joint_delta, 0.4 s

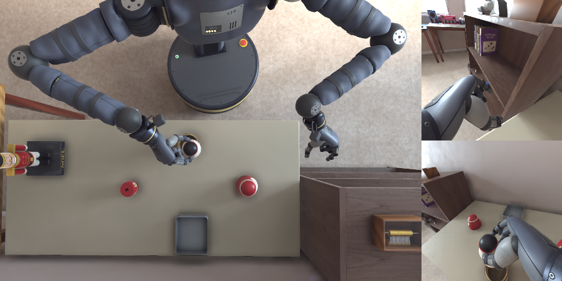R joints 96 79 -99 131 -109 37 -100, 468 -177 179, 3 67 -74, 100 -6 -1, 28, tips 14 17 124, 14 74 126, 6 45 63, -10 43 56, -22 42 51. L joints 68 54 -80 121 22 -92 148, 581 253 104, 62 -24 -75, -36 -93 0, 38, tips 15 -10 124, 15 -83 125, 6 -43 75, -10 -40 66, -21 -39 59. Torso joints 601. Base. Camera 483 -102 1088, -3 0 -100, 20 98 -1

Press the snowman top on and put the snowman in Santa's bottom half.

R491522495506513487468485t503518497i502482497m500500500r500500500l500500500 L500500500500500499500501t500500500i500500500m500500500r500500500l500500500
